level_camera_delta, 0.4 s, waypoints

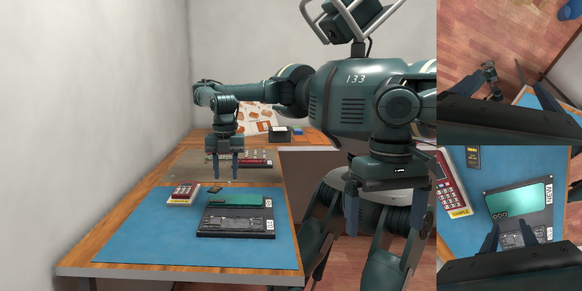R 11 314 934, 0 100 1, 99 0 -11, 42. L 278 279 528, 0 100 0, -99 0 -14, 110. Base. Camera 429, -1 23 97, 100 4 0

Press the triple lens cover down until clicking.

R511487499500500500554 L500500500500500500500 B500500500
